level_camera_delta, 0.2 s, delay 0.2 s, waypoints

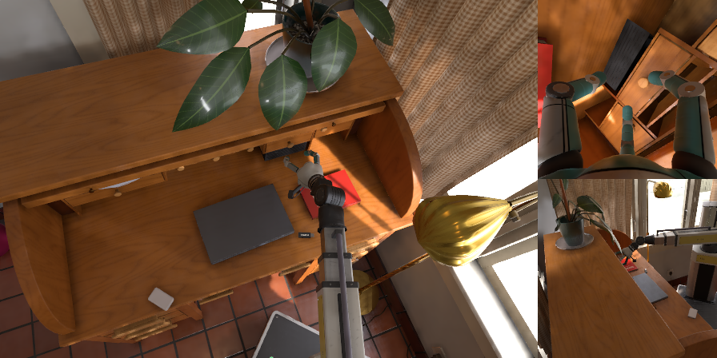R 175 1127 611, -28 57 78, -19 -82 53, 67, tips 0 -42 147, 36 21 147, -35 21 147. Camera 1254, 6 90 43, 100 -6 0

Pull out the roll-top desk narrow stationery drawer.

R485503553502500500485t500507500i493496500m507496500
